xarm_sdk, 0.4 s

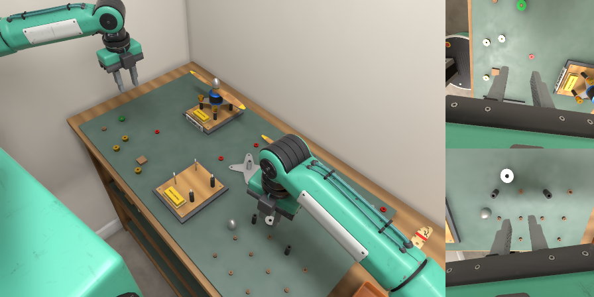R 464 -180 139, 0 0 -100, 0 -100 0, 26. L 539 366 217, 0 0 -100, 99 -17 0, 35. Base. Camera 109 -305 769, 54 40 -74, 61 -79 1
right.set_servo_cartesian([464.0, -180.4, 139.1, 179.9, 0.1, 0.0])
right.set_gripper_position(202)
left.set_servo_cartesian([539.4, 366.0, 216.9, -179.9, 0.0, 80.3])
left.set_gripper_position(269)
base.move(0.0, 0.0, 0.0)

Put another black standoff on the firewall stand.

right.set_servo_cartesian([472.1, -241.9, 84.7, 179.9, 0.2, -0.5])
left.set_servo_cartesian([539.4, 365.6, 217.1, -179.9, 0.0, 80.3])
base.move(0.0, -0.1, 0.0)
